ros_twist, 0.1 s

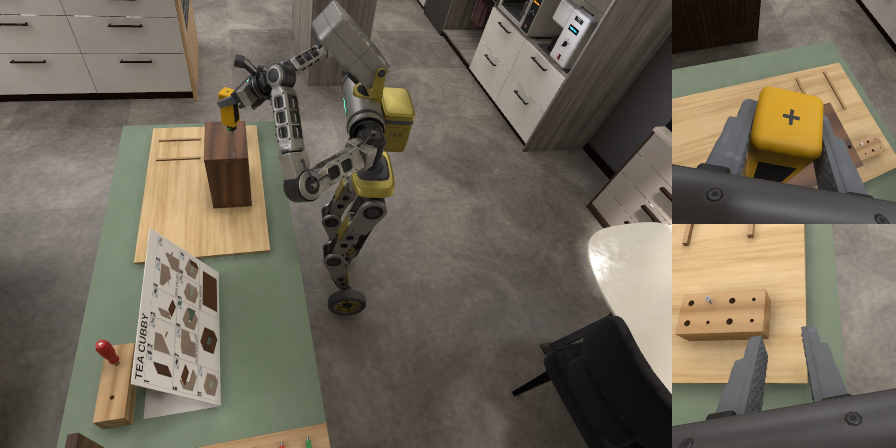R 464 -298 992, 70 23 -68, 31 -95 0, 29. L 485 177 1331, 76 -30 -57, -37 -93 -1, 42. Base. Camera 297 1195 2019, -12 -63 -77, -99 6 11

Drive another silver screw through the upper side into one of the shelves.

right_twist: {linear: {x: 0.000, y: 0.000, z: 0.000}, angular: {x: 0.00, y: 0.00, z: 0.00}}
right_gripper: {position: 0.029}
left_twist: {linear: {x: -0.001, y: -0.003, z: -0.024}, angular: {x: 0.00, y: 0.00, z: 0.00}}
left_gripper: {position: 0.032}
cmd_vel: {linear: {x: 0.000, y: 0.000}, angular: {z: 0.00}}
